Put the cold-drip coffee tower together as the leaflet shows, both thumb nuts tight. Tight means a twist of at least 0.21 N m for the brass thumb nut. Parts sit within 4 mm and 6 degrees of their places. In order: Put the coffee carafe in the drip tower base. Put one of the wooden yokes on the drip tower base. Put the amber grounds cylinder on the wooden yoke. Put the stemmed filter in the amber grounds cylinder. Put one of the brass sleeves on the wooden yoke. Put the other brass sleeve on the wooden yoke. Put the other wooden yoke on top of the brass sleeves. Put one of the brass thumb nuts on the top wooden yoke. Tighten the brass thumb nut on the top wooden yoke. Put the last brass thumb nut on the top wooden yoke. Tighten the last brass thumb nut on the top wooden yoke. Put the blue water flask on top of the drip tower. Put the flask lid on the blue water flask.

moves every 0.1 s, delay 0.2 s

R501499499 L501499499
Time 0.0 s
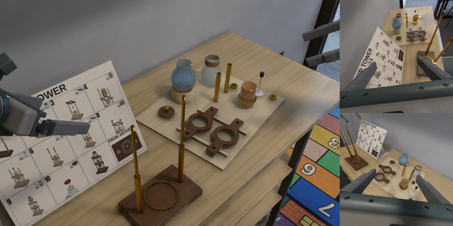C542 R598629460415549520522500597128e703665437 L443629391537567564584505446128e453626283

hold
R501497499
R500494499e500494501 L500500499e500499500
R500491498e500491501 Le501497499
R500488498e500488500 Le501496498
R501486498e500487500 Le501495498
R501483499e500484500 Le501494498
R501481499e500481500 Le502493497
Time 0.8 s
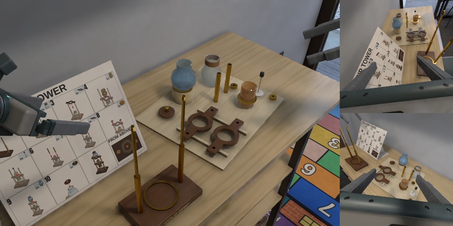C542 R598627460415549519522500597128e703663438 L443629391537567564584505446128e453625282

R500479499e500479500 Le502492497
R500477499e500477500 Le502490496
R500475498e500475500 Le502490496
R501473498e500473500 Le503488496
R501471498e500472500 Le503488496
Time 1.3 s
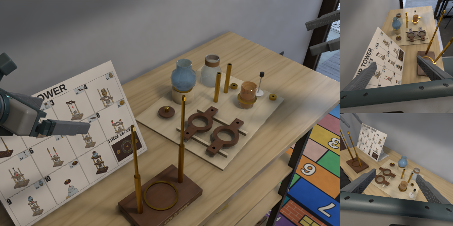C542 R598619460415549519522500597128e703655438 L443629391537567564584505446128e454622281

R501470499e500471501 Le503487496
R500470499e500470502 Le503487496
R500469499e500470503 Le503487496
R500469499e500469503 Le503487497
R501469499e500470502 Le504487497
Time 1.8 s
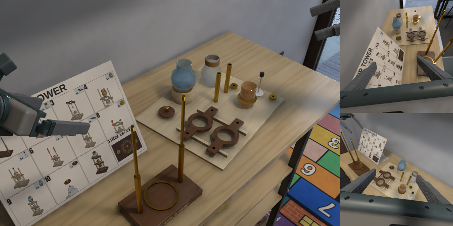C542 R598609460415549519522500597128e703644438 L443629391537567564584505446128e455617278

R501470499e500470501 Le504487498
R501470499e500471501 Le504487498
R501471498e500472501 Le504486498
R500473498e500473500 Le504486498
R500475498e500474499 Le504486499
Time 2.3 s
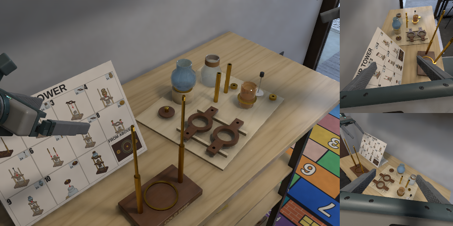C542 R598596460415550519522500597128e703632438 L443629391537567564584505446128e457611277

R500477499e500476497 Le504486499
R501478499e500478498 Le504487500
R501480499e500481499 Le503489500
R501483498e500484500 L501498499e503491500
R501486498e500486501 Le502493501
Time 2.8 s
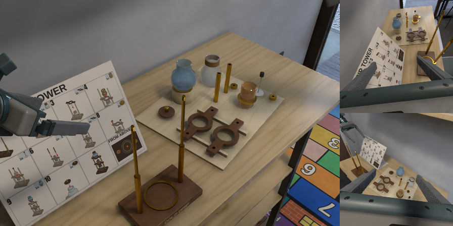C542 R598587460415550520522500597128e703622438 L443629391537567564584505446128e458605276

R501489499e500489501
R501491499e500491501
hold
hold
hold
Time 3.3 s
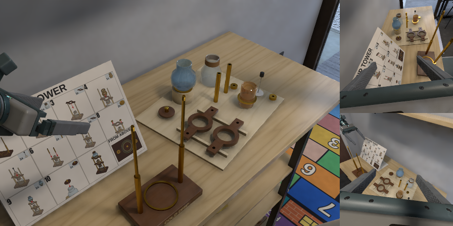C542 R598581460415550520522500597128e703617437 L443629391537567564584505446128e459603275

hold
R497503502500501499500 L502498493502500499500
R493509506499503499500 L505498485503500498500
R486519514498505497500 L509498471506499496500
R479528521497508495460 L514498458509499494500
R473537528496511493460 L517498445512499492500
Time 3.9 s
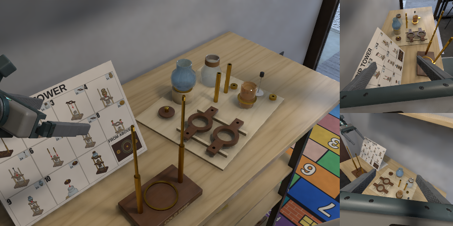C542 R597581461416550520523500597128e703616437 L443629389537566565584505446128e459603273

R469543532495512493460 L519498438514499490500
R467547535495513492488 L520497434515499490500
R466549536495514492500e495465525 L521497433515499489500
R467549536495514492500 L521496434515499489500
R468547535495513492500 L520496436515499490500
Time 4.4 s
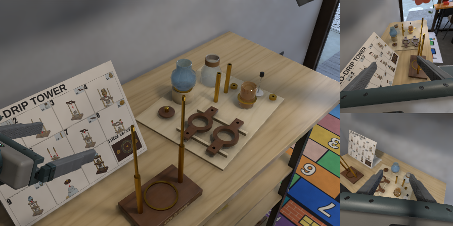C542 R586596473424559527536504593084e703610442 L449629369542551575586505449128e467609248

R475539530496511494500 L517497446513499492500
R482529523498509495500e488453525 L513497459510499494500
R487521517498507497500e491452520 L510497470507500495500
R489517514499505497500e489459518 L508498475506500495500
R491516514498505497500e487482514 L508498476505500496500
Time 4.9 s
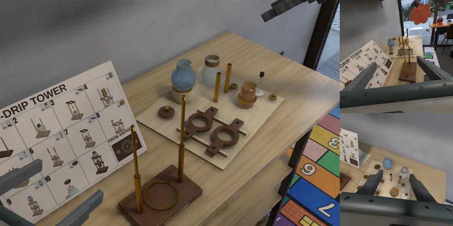C542 R574614486435568535552506585084e699592453 L456628345545531584588503452128e479610222

R490518515498505497500e479513511 L508499474506500496500
R486523519497507497500e466544509 L510498469507500495500e515493478
R480530522497508496500 L512498463508500494500
R474536526496510494500 L511498464508500495500
R470542530496511493500e437552511 L510498469507500495500e520505483
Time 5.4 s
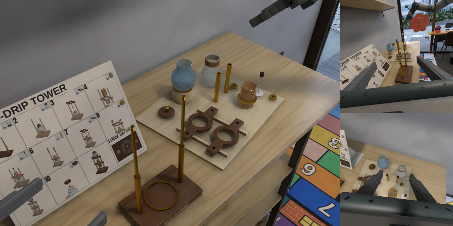C542 R569622492441572537559506581084e692588459 L459627334546521586588502452128e485608213

R467545532495512492500e433545509 L507498479505500497500e516511491
R466547534495513492500e431540507 L504499488
R466548535495514492500e430536504
R466548535495514491500
R469547533495513492500 L502499499
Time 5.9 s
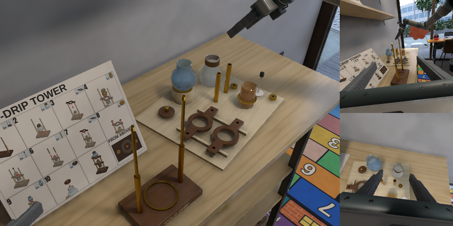C542 R557639505454580540571505570084e668610463 L462627323547511588588500453128e492608206

R472545530496513492500
R479539523497511494500
R488531515498508495500
R495521508499505497500
R500511503
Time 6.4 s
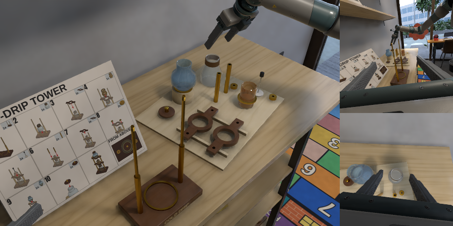C542 R544658518471587540583501556084e642619464 L462627323547511588588500453128e493609206

hold
hold
hold
hold
hold
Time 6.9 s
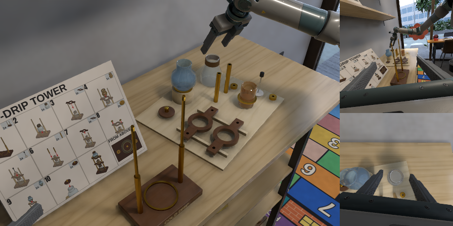C542 R543664520475588540585500553084e638621463 L462627323547510588588500453128e493609206

hold
L502498499
R502498500 L503498499
L503498499
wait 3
R501504501
R501509502
R500520504
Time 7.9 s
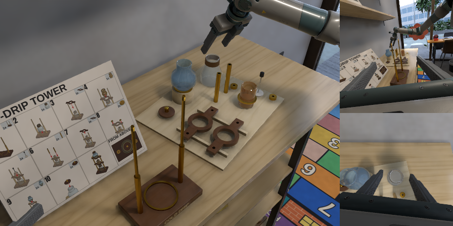C542 R543663520475588540585500553084e638621463 L462627323547510588588500453128e493608206

R499528506
R499532505
R500531503500501500500
R501524501
R501517500
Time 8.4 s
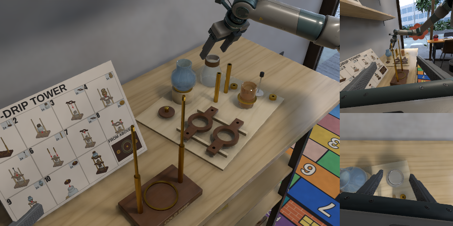C542 R543670522475588540585500553084e637623462 L463627323547510588588500453128e493608206

R501510500
hold
hold
hold
hold
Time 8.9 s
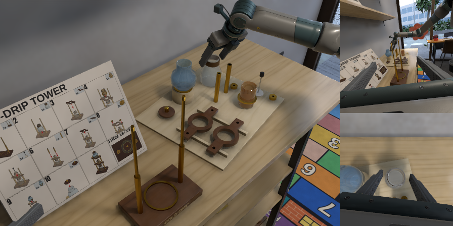C542 R542679523476588540585500552084e636626460 L463627323547510588588500453128e493608206

R501499499500500500460
R501499499500500500460
R501499500500500500460
R501499500500500501460
R501498500500500500490
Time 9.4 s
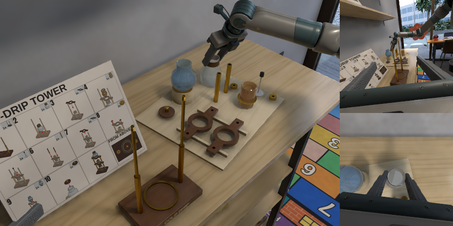C542 R542679523476588540585500552054e636626460 L462627323547510588588500453128e493608206

R501493500500500500490
R501484499500500500490
R499468498
R498453496500499501500
R496440494500498500500
